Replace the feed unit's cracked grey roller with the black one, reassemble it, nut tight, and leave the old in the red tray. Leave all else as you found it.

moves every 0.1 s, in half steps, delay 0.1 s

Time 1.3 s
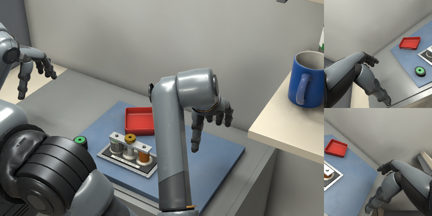C536 R528677466500600500546500589096t517487622i529606624m506607625r482607621e506687376 L415675512499600500455500411096t517513622i529394623m506393625r482393621e366698456

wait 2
Lr501511501
Lr504542495
Lr505563468
Lr504552450
Lr501525456
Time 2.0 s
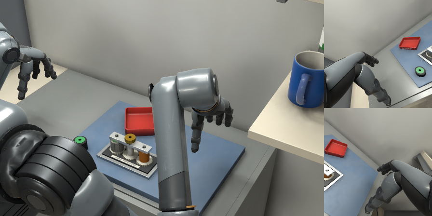C536 R528677466500600500546500589096t517487622i529606624m506607625r482607621e506687376 L415675512499600500455500411096t517513622i529394623m506393625r486436614e366698456

hold
Lr500501493
Lr500499495
hold
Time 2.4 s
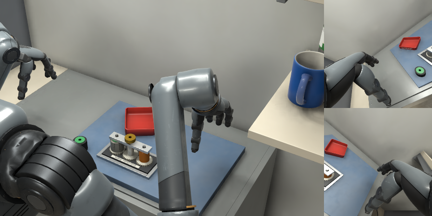C536 R528677466500600500546500589096t517487622i529606624m506607625r482607621e506687376 L415675512499600500455500411096t517513622i529394623m506393625r487461570e366698456

Rr501490501
Rr504458495
Rr505437468
Rr504448448
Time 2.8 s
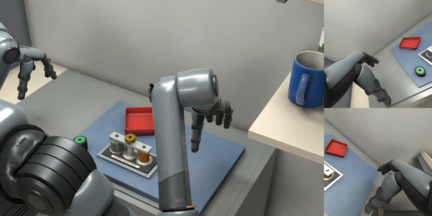C536 R528677466500600500546500589096t517487622i529606624m506607625r483591622e506687376 L415675512499600500455500411096t517513622i529394623m506393625r487460567e366698456

Rr501476454
Rr500496476
Rr500500492
hold
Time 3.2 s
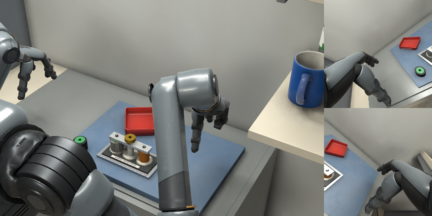C536 R528677466500600500546500589096t517487622i529606624m506607625r487540570e506687376 L415675512499600500455500411096t517513622i529394623m506393625r487460567e366698456

L503500501500502500500
L513500498501508502500
L534498497502520503500
L555496492503534505500e508490526
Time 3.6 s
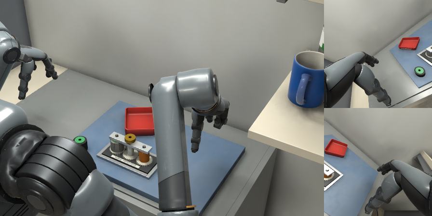C536 R528677466500600500546500589096t517487622i529606624m506607625r487540567e506687376 L416675512499600500453500412096t517513622i529394623m506393625r487460567e367698456

L573496487504548507500e509484535
L589498482507558510500e515478540
L600500474508568512500e519472547
L609502461506578513500e522466555
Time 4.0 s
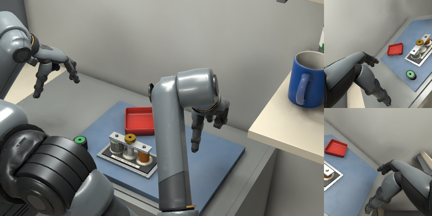C536 R528677466500600500546500589096t517487622i529606624m506607625r487540567e506687376 L431674510494600505426499433096t517513622i529394623m506393625r487460567e369694464

L611506450507586514500e524460561
L606512443507590517500e525452563
L596518438504592517500e527444562
L583524437502592518500e526436560
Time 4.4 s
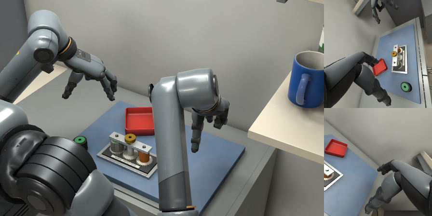C536 R528677466500600500546500589096t517487622i529606624m506607625r487540567e506687376 L455676501487598516401489489096t517513622i529394623m506393625r487460567e375685477

L568528440499588517500e527430559
L553528446494582516500e525424555
L538528456489576517500e524418551
L523522470486566514500e523416545
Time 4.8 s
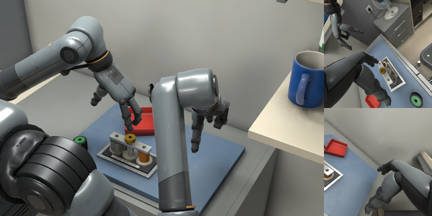C536 R528677466500600500546500589096t517487622i529606624m506607625r487540567e506687376 L471682488487596525418476552096t517513622i529394623m506393625r487460567e381670490

L516514480483556511500e519414540
L509506492480546506500e515412533
L508496502479536502500e512416525
L508486509480528499500e511418519
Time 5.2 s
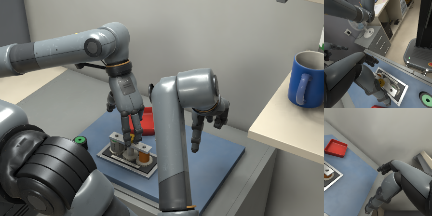C536 R528677466500600500546500589096t517487622i529606624m506607625r487540567e506687376 L475685483488597519451477584096t517513622i529394623m506393625r487460567e386651499

L507478514482520495500e510422515
L507472517484512494500e507430510
L509468518486508493500e503440505
L509468518489506491500e502446503
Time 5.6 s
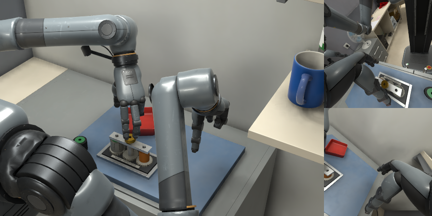C536 R528677466500600500546500589096t517487622i529606624m506607625r487540567e506687376 L477681485492599508466490593096t517513622i529394623m506393625r487460567e388634502

L510472515492504491500e504458502
Re499498498 L508478512493500493500e500472500
L504486507497500495500e497482499
L501492504e497488499
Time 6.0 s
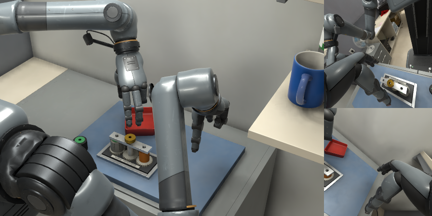C536 R528677466500600500546500589096t517487622i529606624m506607625r487540567e506687376 L479675488499600501468499595096t517513622i529394623m506393625r487460567e388625502

hold
hold
hold
R499516481500502500500 L500508500499514498500t500495502i499505501m500506500
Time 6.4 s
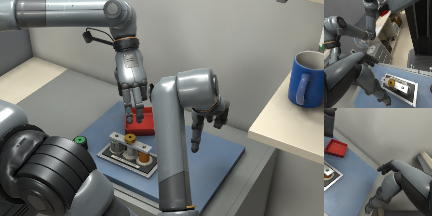C536 R528677466500600500546500589096t517487622i529606624m506607625r487540567e506687376 L479674489500600500468500595096t517513622i529394623m506393625r487460567e388623502

R499536462500504500500 L500518500499530498500t500489502i499511501m500511500
R498556443500508500500 L501530497500548500500t500489502i499511501m500512500
R499568431500508500500 L501536497501564502500t500489500i499511500m500512500
R500560435500506500500 L501538497501572502500t500497500i500505500m500505500e574514460
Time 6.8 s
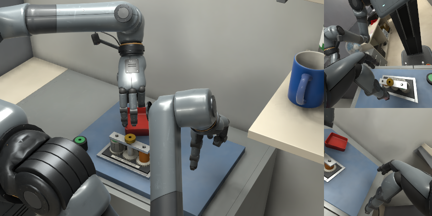C536 R527686456500600500550500587096t517487622i529606623m506607625r487540567e501690367 L479679489501600500496500600081t517502624i528405625m506404625r487460567e394626500

R500544450500504500500 L502536499502574499500t500498500i500504500m500504500e572510457
R498524472 L500534500502572499500t500498500i500501500e562506456
R499508491 L498536501501568502500t500487500i500506500m500506499r500500498e554496454
R500500500 L498534501503548501500t500497500i500501500m500501500r500500501e541496468
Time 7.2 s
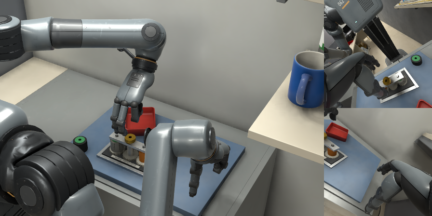C536 R527694447500600500552500586096t517487622i529606623m506607625r487540567e490691353 L479687489500600499549501587071t517498624i527410625m506410625r487460567e409629491

L500534500502524499500t500492500i500505500m500505500r500500499e522508483
L500522500500508500500t500504500i500497500m500498501r500500501
L498510501500502500500m500498500
hold
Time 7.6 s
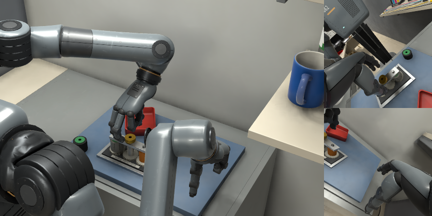C536 R527694447500600500552500586096t517487622i529606623m506607625r487540567e490691353 L479693489500600499563501578063t517493624i527413625m506413625r487460566e415630486

Li500499500
hold
hold
L503514498502500499500t500497500i500505500m500506500
L504526495t500491500i499511500m500511500
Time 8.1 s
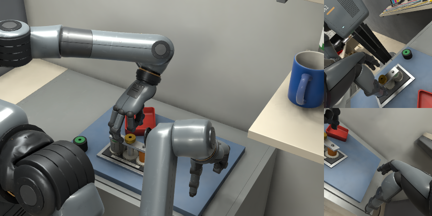C536 R527694447500600500551500586096t517487622i529606623m506607625r487540567e490691353 L479694489500600499563500578068t517496624i527411625m506411624r487460567e415630486

L502526496t500490500i499511500m500512500
L502520499t500491500i499511500m500512500
L500512500t500491500i499512500m500512500
L499506498t500491500i499513500m500512500
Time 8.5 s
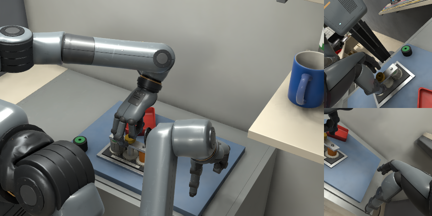C536 R527694447500600500552500586096t517487622i529606623m506607625r487540567e490691353 L480699488500600500563500578044t517485624i526424625m506425625r487460567e416633485

Lt500490500i499513500m500512500
Lt500489500i499506500m500510500
Lt500488500i500502500m500505500
Lt500494498i500506498m500503498
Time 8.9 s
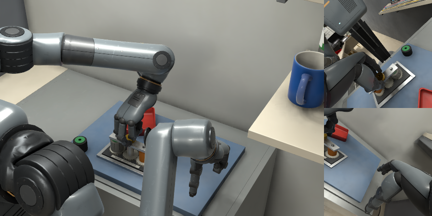C536 R527694447500600500552500586096t517487622i529606623m506607625r487540567e490691353 L480699488500600500563500578022t517475624i525435625m506437625r487460567e416633485

R500500500 L501500502501500502500t502483494i499513496m500508495r500500497
Lt503476491i499516495m500512494
Lr500500497
Lt503475492i499517495m500513495r500500497
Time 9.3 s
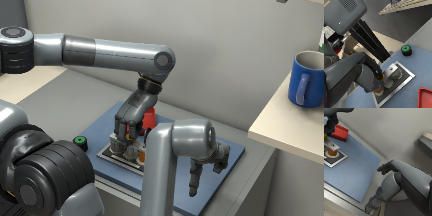C536 R527694447500600500552500586096t517487622i529606623m506607625r487540567e490691353 L480699488500600500563500578019t516473623i525436625m506438624r487460564e416633484

Lr500500497
Lm500512495r500500497
L498498501500498500500t504470489i498519493m500514494r500500497
L499498503500488500500t505467486i498520492m500516492
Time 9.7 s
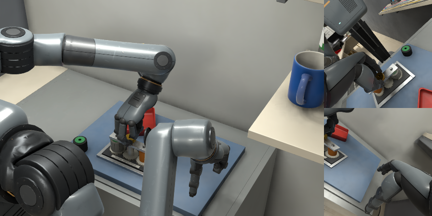C536 R527694447500600500552500586096t517487622i529606623m506607625r487540567e490691353 L480699488500600500563500578019t516473624i525437625m506439624r487460561e416633484

L501498502499478498500t505468487m500515493r500499497
L499498503501466497500t505474491i499517494m500512495
L499498503502456499500t505471489i498519493m500514493e465492531
L499498503500446500500t506467487i498520492m500516492r500499499
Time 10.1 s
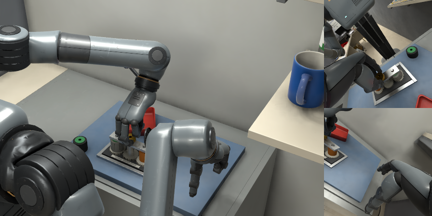C536 R527694447500600500552500586096t517487622i529606623m506607625r487540567e490691353 L480699488500600501547499589019t516473623i525437625m506439624r487459557e413634487

L499498503499434498500t506465486i498521492
L499498503499412498500r500499499e414496555
L498498504499392498500
L498498504499384498500e387474551
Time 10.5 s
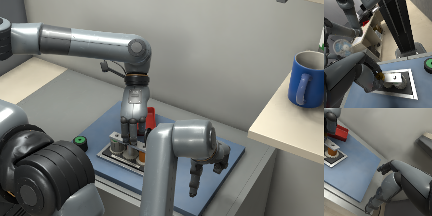C536 R527695447500600500552500586096t517487622i529606623m506607625r487540567e490691353 L480699488500600501492499600018t516473623i525437625m506439624r486458556e400633496

L498498504499384498500
L497498502499402498500e423450522
L498498504501420497500e455430508
L498498504501430497500
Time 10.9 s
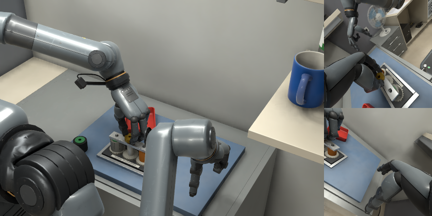C536 R527694447500600500552500586096t517487622i529606623m506607625r487540567e490691353 L480699488499600501424499565018t516473623i525437625m506439624r486458556e380625504

L498498504499436498500
L497498502499446498500
L496498501499456498500e491474497
L496498501499474498500
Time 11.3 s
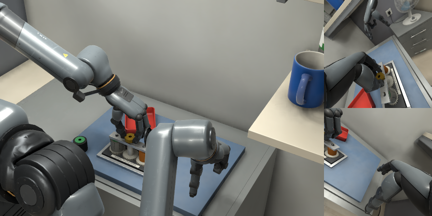C536 R527695447500600500552500586096t517487622i529606623m506607625r487540567e490691353 L480699488500600501403500526018t516473623i525437625m506439624r486458556e378610503

L496498501500490500500
hold
L498500501t506467486i498522491
L498500501500494500500t506469487i498520492m500514493
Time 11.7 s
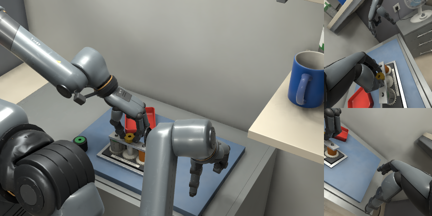C536 R527694447500600500552500586096t517487622i529606623m506607625r487540567e490691353 L480699488500600500402500518018t516473623i525437625m506439624r486458556e377610504

L496500501500472500500t505473490i499518493m500512494
L494500499501448502500t504476492i499517494m500511495
L496500498501422502500t503479493i499516495m500510496
L497500499500402500500t503481494i499515495m500509496
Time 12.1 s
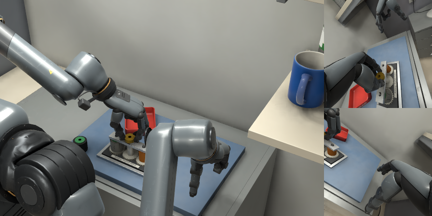C536 R527694447500600500552500586096t517487622i529606623m506607625r487540567e490691353 L480699488499600500401499490018t518472623i525436625m506439624r486458556e374616505

L499500498499394498500t503482495e533548499
L499500498502392499500t502483495m500508497
L501500497502390499500e580532480
L501498497500388500500i499514496m500507497
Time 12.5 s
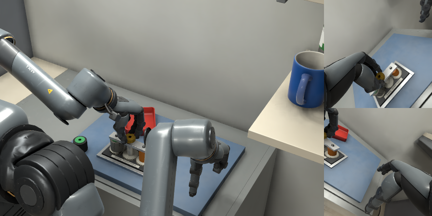C536 R527694447500600500551500586096t517487622i529606623m506607625r487540567e490691353 L480699488500600500438500422019t518473624i525436625m506439624r486458556e380627504

L499498496500392500500i499513496e589530464
L499498496501396502500
L501498497501414502500e565520464
L501498497501438502500e550496471
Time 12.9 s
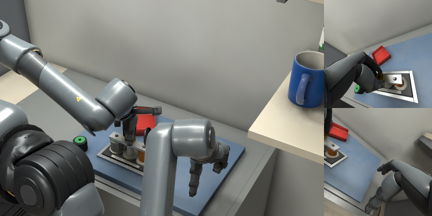C536 R527694447500600500551500586096t517487622i529606623m506607625r487540567e490691353 L480699488501600500512500401019t517474623i525437625m506439624r486458556e398634498

L501498497500466500500
L501498497
hold
hold
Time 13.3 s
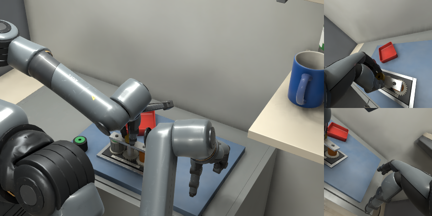C536 R527694447500600500551500586096t517487622i529606623m506607625r487540567e490691353 L480699488501600500532500405019t517474623i525437625m506439624r486458556e404634494

Lt503488497i499510497m500504498
hold
L501498497500504500500t501494499i500505499m500502499
L501498497500510500500t499500500i500501500m500501500
L500496500500528500500t500501500i500499500m500499500e486480512
L500496500500554500500t500501500i500499500m500499500
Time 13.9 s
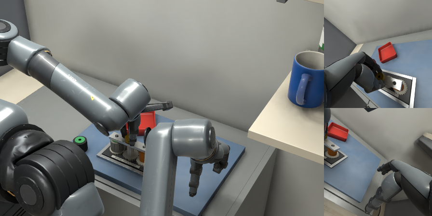C536 R527694447500600500552500586096t517487622i529606623m506607625r487540567e490691353 L480699488500600500529500404021t517475624i525436626m506438625r486458556e403634494

L500494500500582500500t500502500i500498500m500498500
L497496499500604500500t500503500i500498500m500498500e422462538
L497498499500614500500t500504500i501493499m500492500r500501504
L497498499499618503500t500502500i501495499m500492499r500502506
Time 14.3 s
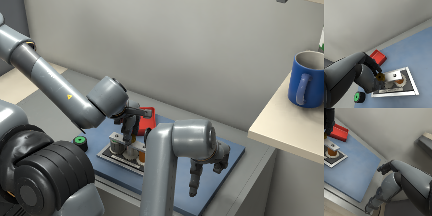C536 R527694447500600500552500586096t517487622i529606623m506607625r487540567e490691353 L480698488500600500472501404026t517477624i525433626m506435625r486458556e392627501

L497500499498618501500t500499500i500497499m500495500r500502508e418470518
L497500502499618498500m500499500
L498498504499602498500i500501500r500500504
L501498504499570498500e492454496
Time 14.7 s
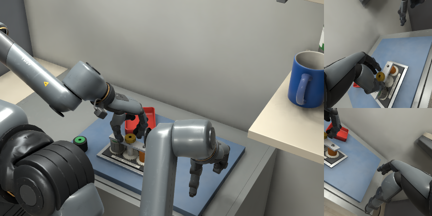C536 R527694447500600500552500586096t517487622i529606623m506607625r487540567e490691353 L479698488499600501407500462032t517478624i526429625m506429625r487460564e375620505

L502500503499550498500r500500502
L501500502498544501500
L501498502500544500500
L501496504502544499500e525468488
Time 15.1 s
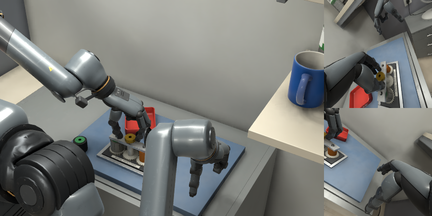C536 R527694447500600500552500586096t517487622i529606623m506607625r487540567e490691353 L479698488500600500400500507031t517477624i526429625m506429625r487460567e376609503

L501498504501544502500
L500502500501544502500
L501502497500546500500
L499500498500546500500
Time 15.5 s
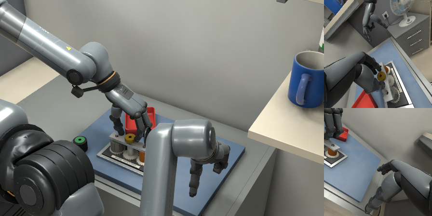C536 R527694447500600500552500586096t517487622i529606623m506607625r487540567e490691353 L480698488500600501408500540031t517477624i526429625m506429625r487460567e378610503

L499500498501552502500e514552503
L500502500501574502500
L502502499501596502500e565558486
L503502501501612502500
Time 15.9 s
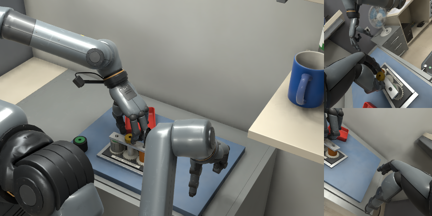C536 R527694447500600500551500586096t517487622i529606623m506607625r487540567e490691353 L479698488500600501433499575031t517477624i526429625m506429625r487460567e381623504

L503500501501616502500e610532453
L501502497501618502500
L501502497503616501500e609508429
L500504500504596502500
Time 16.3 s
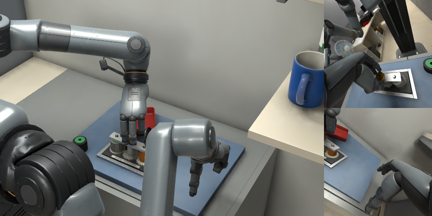C536 R527694447500600500552500586096t517487622i529606623m506607625r487540567e490691353 L480698488501600499513500599031t517477624i526429625m506429625r487460567e403631495

L501504502504568502500
L499502503504540502500
L499500503
L499500503503502501500
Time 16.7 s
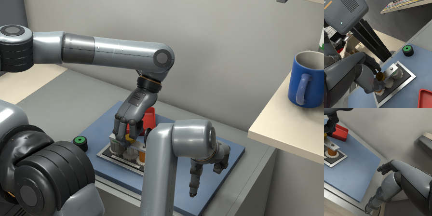C536 R527694447500600500552500586096t517487622i529606623m506607625r487540567e490691353 L480699488500600499562501578031t517477624i526429625m506429625r487460567e416632484

hold
L500500500t500498500i500503500m500502500
L500500500502494499500t500492500i499509500m500508500
L499500503500484500500t500490500i499509500m500509500
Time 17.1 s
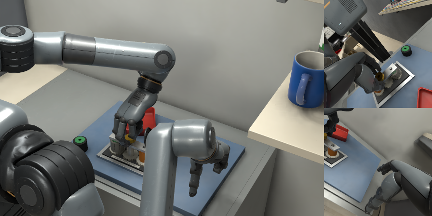C536 R527694447500600500552500586096t517487622i529606623m506607625r487540567e490691353 L480699488500600500563500578029t517476624i526431625m506430625r487460567e416632484

L498500504500460500500t500496499i500502499m500501499r500500499e473496525
L498500504500434500500t501492497i500504498m500502498r500500497
L498500504499408498500t502486495i499507497m500505497e421494562
L499500503499390498500t503486496r500500497
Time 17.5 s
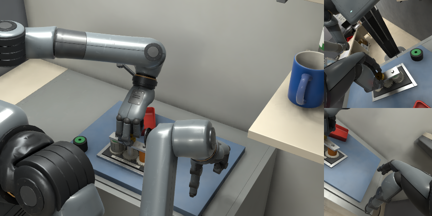C536 R527694447500600500552500586096t517487622i529606623m506607625r487540567e490691353 L480699488500600501530499595021t516471623i525433625m506434624r487460565e410632490

L497498502499382498500t502486496i499511497m500508497r500500497e385480562
L497498502499382498500r500500497
L498498501498392497500r500500497e407456533
L500498500498404497500t503487497m500507498r500500497e436432516
